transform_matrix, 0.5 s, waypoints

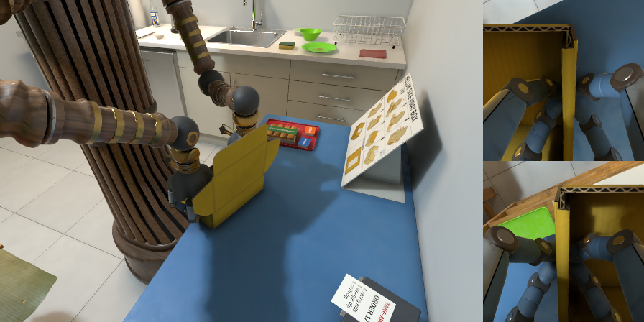R 460 -300 802, 0 0 -100, 92 40 0, 11, tips 0 -16 170, 15 2 170, 4 14 168, -13 -4 169. L 537 -98 805, 0 0 -100, -40 92 0, 13, tips 0 23 175, 9 0 177, 0 -9 177, -21 3 174. Base. Camera 802 -721 1408, -33 71 -62, 92 39 -3
right matrix: -0.403 0.915 0.002 0.460 0.915 0.403 0.000 -0.300 0.000 0.002 -1.000 0.802; gripper: 0.011; thumb: 0.000 -0.016 0.170; index: 0.015 0.002 0.170; middle: 0.004 0.014 0.168; ring: -0.013 -0.004 0.169
left matrix: -0.916 -0.401 0.001 0.537 -0.401 0.916 -0.001 -0.098 0.000 -0.002 -1.000 0.805; gripper: 0.013; thumb: 0.000 0.023 0.175; index: 0.009 0.000 0.177; middle: 0.000 -0.009 0.177; ring: -0.021 0.003 0.174
base: 0.000 0.000 0.000

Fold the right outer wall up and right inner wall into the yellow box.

right matrix: -0.460 0.888 0.001 0.527 0.888 0.460 -0.005 -0.280 -0.005 -0.001 -1.000 0.803; gripper: 0.000; thumb: 0.000 -0.011 0.167; index: 0.003 -0.002 0.162; middle: -0.001 0.004 0.162; ring: -0.002 0.001 0.162
left matrix: -0.889 -0.458 -0.003 0.592 -0.458 0.889 0.000 -0.073 0.002 0.002 -1.000 0.805; gripper: 0.000; thumb: 0.001 0.009 0.167; index: -0.020 0.001 0.153; middle: 0.002 0.021 0.153; ring: -0.003 -0.010 0.163
